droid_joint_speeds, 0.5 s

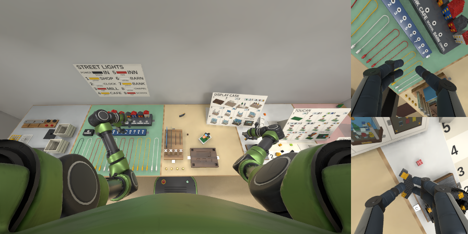R joints 51 18 68 34 -94 54, 448 -582 77, 16 -19 -97, -35 -93 12, 12, tips 0 -17 146, 12 14 147, -12 12 147. L joints 28 -1 116 38 -97 121, 452 339 222, 0 0 -100, 74 -67 0, 24, tips 0 21 146, 12 -20 147, -12 -20 147. Torso joints 769. Base. Head 0 59. Camera 101 -1 960, 51 0 -86, 0 -100 0

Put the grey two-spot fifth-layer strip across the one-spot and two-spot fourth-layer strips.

[-0.08, -0.04, 0.21, -0.75, -0.39, -1.23, 1.00, 0.000, 0.000, 0.000, 0.000, 0.000, 0.000, 0.000, 0.000, 0.000, 0.00, 0.00, 0.00, 0.00, 0.00, 0.00, 0.81, 0.000, 0.000, 0.000, 0.000, 0.000, 0.000, 0.000, 0.000, 0.000, 0.000, 0.000, 0.000, 0.000, 0.00, 0.00]
